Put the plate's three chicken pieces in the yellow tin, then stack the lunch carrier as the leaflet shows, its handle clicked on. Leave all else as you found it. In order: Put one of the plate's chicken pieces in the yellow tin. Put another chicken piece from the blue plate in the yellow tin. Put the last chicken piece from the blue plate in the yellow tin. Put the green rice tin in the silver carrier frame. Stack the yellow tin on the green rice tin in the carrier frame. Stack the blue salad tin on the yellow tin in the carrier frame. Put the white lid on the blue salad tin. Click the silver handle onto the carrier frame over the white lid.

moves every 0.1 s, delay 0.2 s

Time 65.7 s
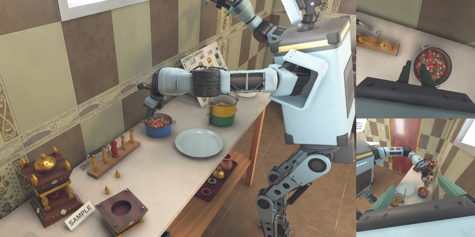C531 R548573640468527409410460520110e621610676 L466679552470594518550499586024e523602482

L500525502500502500500
L500527502500502500500
L500524501
L500517500
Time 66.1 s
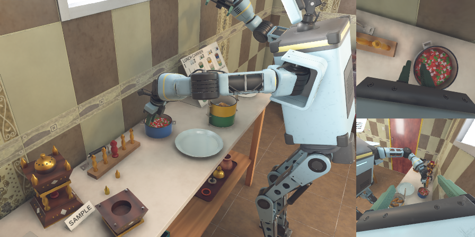C531 R548573640468527409410460520110e621610676 L466688553471594519552499585024e522605484

L500511500
L500505500
hold
L500500500
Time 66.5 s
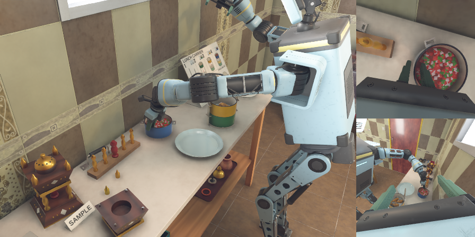C531 R548573640468527409410460520110e621610676 L466695553471594519553499585024e522609486

hold
L500500500500500500476
hold
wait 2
L500499500
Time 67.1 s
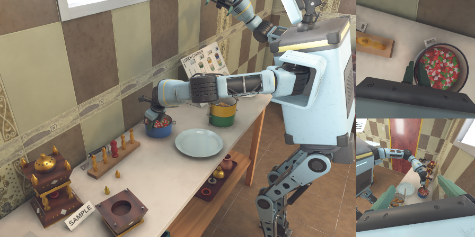C531 R548573640468527409410460520110e621610676 L466695553471594519553500585005e522610486

L500493500
L501484501e500490498
L504470503501498500500e501482495
L509458504501497500500
